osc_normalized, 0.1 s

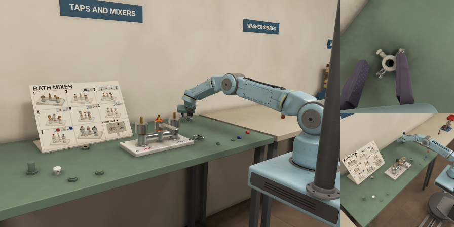R 875 -92 36, 54 -47 -70, -66 -75 0, 41. Base. Camera -380 953 397, 80 -57 -21, -58 -82 1

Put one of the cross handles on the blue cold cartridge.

[0.003, 0.001, -0.017, 0.000, 0.000, 0.000, -0.15, 0.000, 0.000, 0.000]
